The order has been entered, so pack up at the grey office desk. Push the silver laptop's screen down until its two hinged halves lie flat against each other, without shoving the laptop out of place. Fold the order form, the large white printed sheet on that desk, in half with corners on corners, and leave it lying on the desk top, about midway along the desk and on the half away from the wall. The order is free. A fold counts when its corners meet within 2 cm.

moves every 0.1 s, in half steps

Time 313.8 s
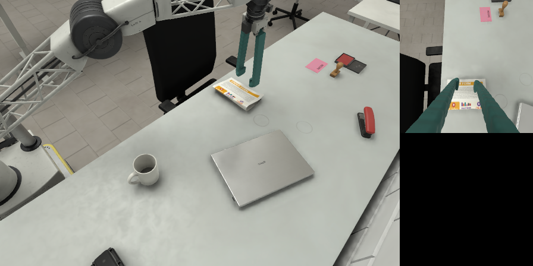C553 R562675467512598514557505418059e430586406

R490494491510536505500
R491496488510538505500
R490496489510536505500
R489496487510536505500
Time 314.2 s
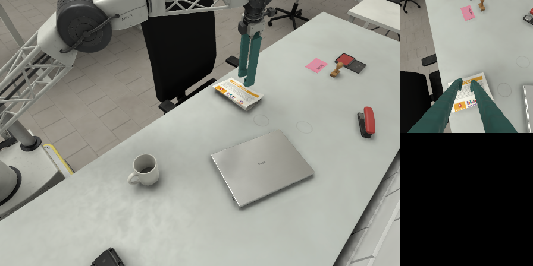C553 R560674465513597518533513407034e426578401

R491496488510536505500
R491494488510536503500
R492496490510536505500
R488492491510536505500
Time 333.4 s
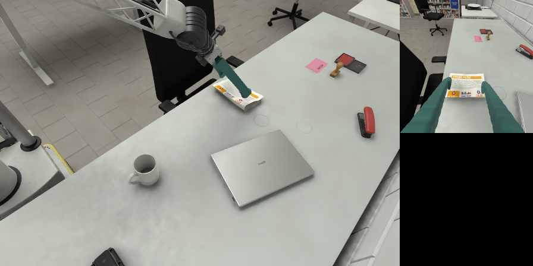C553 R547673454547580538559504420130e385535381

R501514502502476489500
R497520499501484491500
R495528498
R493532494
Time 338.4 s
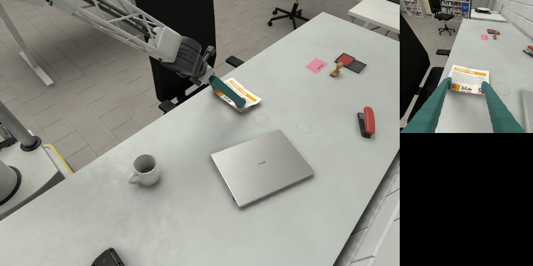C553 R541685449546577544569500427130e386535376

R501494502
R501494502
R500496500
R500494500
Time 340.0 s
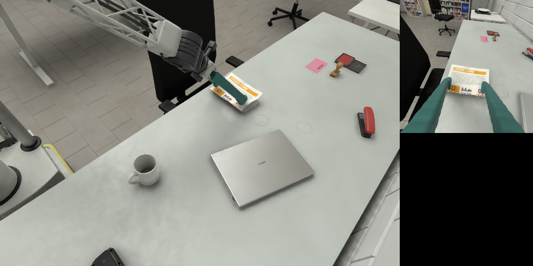C553 R542681450546577544569500428130e385534376

R503490501
R503486503
R503482503
R506476504
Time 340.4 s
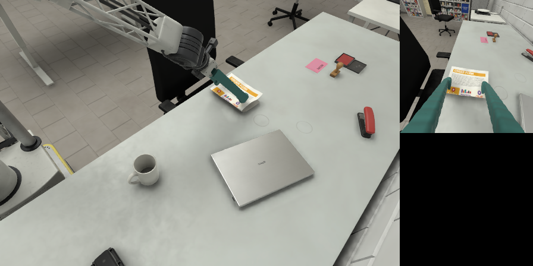C553 R542678451546577544569500427130e385534376

R507472506
R507470508
R507472506
R505482502
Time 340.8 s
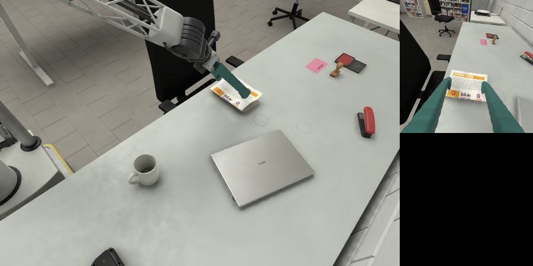C553 R544673452546577544569500427130e384533377

hold
hold
hold
R521498518496502506500
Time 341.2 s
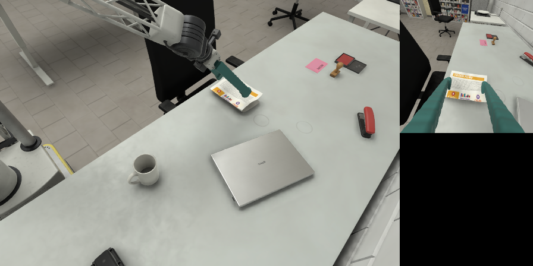C553 R544672452546577544569500427130e384533377

R545496537490504512500
R562502548485506516500
R561500546486508514500
R548506533489506510500
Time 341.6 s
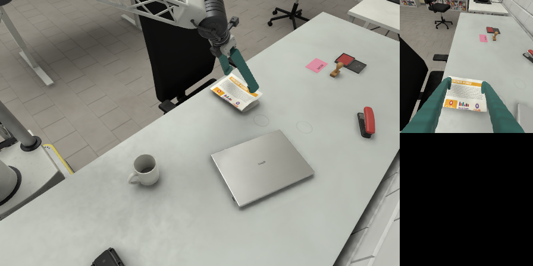C553 R555672460539585535566501425130e397544386

R530514523494504507500
R515522512497502503500
R507528506498500501500
R503524503498500501500
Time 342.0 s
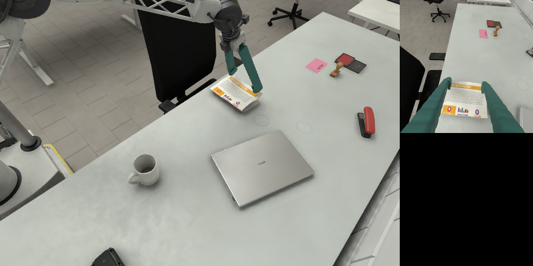C553 R560676463535588531565500424130e404552391

R501520502
R498518501
R498514501
R500514500
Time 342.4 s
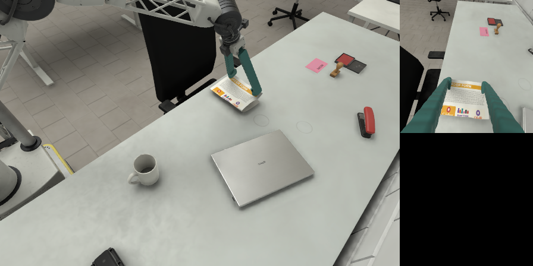C553 R560680464535589530565500424130e405553392

R500514500
R499516498
R500514500
R500514500
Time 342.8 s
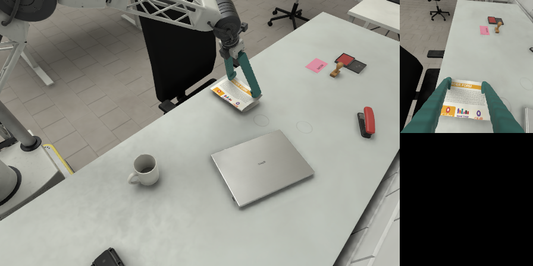C553 R560683464535589530565500424130e406553392

R498514501
R497512499
R497512499
R499510498
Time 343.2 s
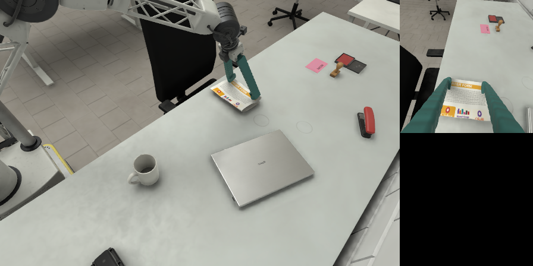C553 R559686464535589530565500424130e406554392

R499510498
R499510498
R497510499
R497512499
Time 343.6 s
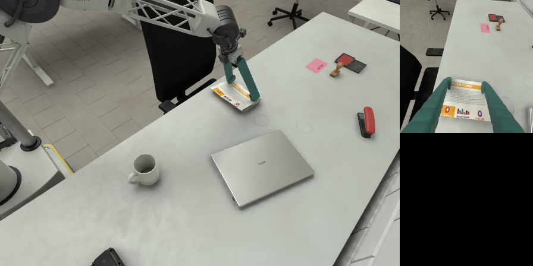C553 R559689464535589530565500424130e407554392

R497510499
R499506498
hold
R500500500
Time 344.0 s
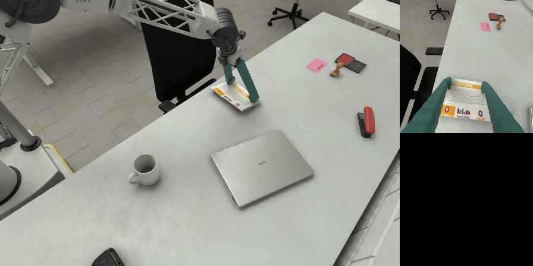C553 R559690463535589530565500424130e407555392

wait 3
R500496500
hold
R499496498
R497496499
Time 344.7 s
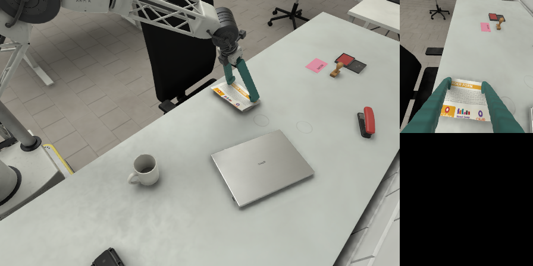C553 R559690463535589530565500424130e407555392

R498494501
R500494500
hold
R499496498
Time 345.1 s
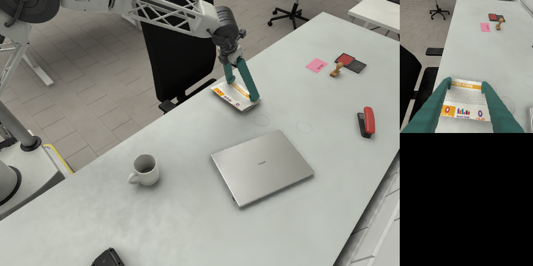C553 R559689463535589530565500424130e407554392

R498494501
R500494500
R500494500
R500494500
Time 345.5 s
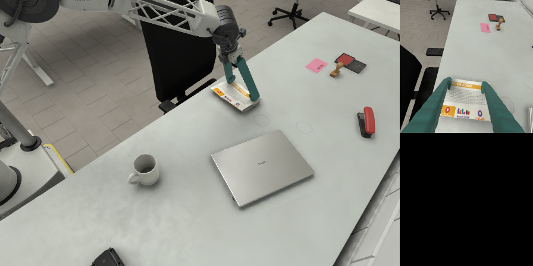C553 R559688463535589530565500424130e407554392

R500492500
R500492500
R499492498
R499490498
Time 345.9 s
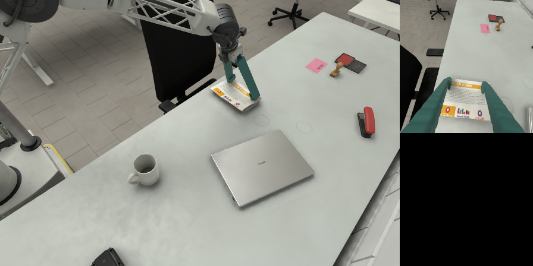C553 R559687463535589530565500424130e406554392

R500490500
R500488500
R500488500
R500486500
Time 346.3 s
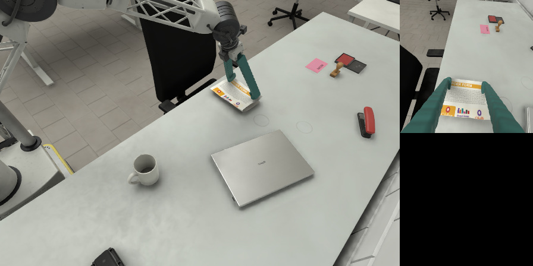C553 R559685463535589530565500424130e406553392

R500486500
R498484501
R498484501
R500482500
